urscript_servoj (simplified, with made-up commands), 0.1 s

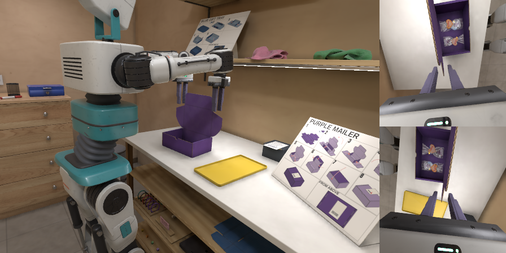R joints 99 22 -94 62 98 -95 -49, 578 -161 242, -2 0 -100, 100 -1 -2, 35. L joints 99 14 -94 57 99 -94 -47, 579 106 242, -2 0 -100, -100 1 2, 33. Torso joints 406. Base. Camera -373 -859 459, 71 66 -26, 69 -72 5
right: servoj([1.7351, 0.3842, -1.6355, 1.0857, 1.7190, -1.6529, -0.8560])
right: rq_move(185)
left: servoj([1.7336, 0.2424, -1.6374, 0.9986, 1.7289, -1.6472, -0.8241])
left: rq_move(189)
set_torso([0.406])
set_base([0.000, 0.000, 0.0000])

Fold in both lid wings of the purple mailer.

right: servoj([1.7249, 0.3865, -1.6371, 1.0910, 1.7125, -1.6429, -0.8572])
left: servoj([1.7238, 0.2458, -1.6392, 1.0055, 1.7225, -1.6369, -0.8193])
set_base([0.000, 0.000, -0.0003])
